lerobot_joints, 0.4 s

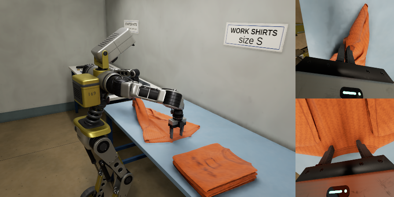R joints 87 68 -115 105 -99 63 -43, 387 -340 14, 0 0 -100, 99 -12 0, 70. L joints 73 42 -77 116 79 -97 -25, 384 140 128, 0 0 -100, 99 -12 0, 4. Torso joints 418. Base. Camera -540 -1209 724, 58 74 -34, 79 -61 2
{"right_j1.pos": 86.6, "right_j2.pos": 67.7, "right_j3.pos": -115.1, "right_j4.pos": 105.2, "right_j5.pos": -99.1, "right_j6.pos": 63.2, "right_j7.pos": -43.2, "right_grip.pos": 64, "left_j1.pos": 73.1, "left_j2.pos": 41.8, "left_j3.pos": -77.3, "left_j4.pos": 115.6, "left_j5.pos": 79.1, "left_j6.pos": -96.5, "left_j7.pos": -24.9, "left_grip.pos": 4, "t1.pos": 417.7, "forward.pos": 0.0, "left.pos": 0.0, "turn_left.pos": 0.0}

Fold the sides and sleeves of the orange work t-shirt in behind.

{"right_j1.pos": 86.1, "right_j2.pos": 69.0, "right_j3.pos": -115.4, "right_j4.pos": 105.9, "right_j5.pos": -100.2, "right_j6.pos": 62.3, "right_j7.pos": -42.5, "right_grip.pos": 64, "left_j1.pos": 73.4, "left_j2.pos": 40.9, "left_j3.pos": -77.3, "left_j4.pos": 115.0, "left_j5.pos": 79.2, "left_j6.pos": -96.7, "left_j7.pos": -25.4, "left_grip.pos": 0, "t1.pos": 417.5, "forward.pos": 0.0, "left.pos": 0.0, "turn_left.pos": 0.1}
